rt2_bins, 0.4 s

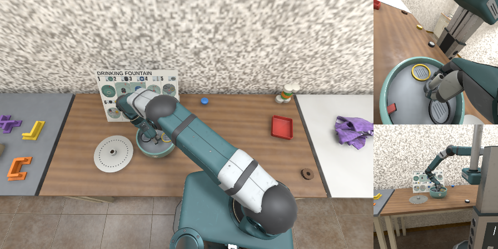R 355 397 85, 14 -15 -98, -75 -66 0, 26, tips 15 23 125, 22 65 125, 4 64 125. Base. Camera 4 183 923, 46 7 -88, 15 -99 0

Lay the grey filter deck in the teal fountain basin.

0 128 128 139 128 128 128 111 127 103 130 129 151 130 128 146 129 128 128 128
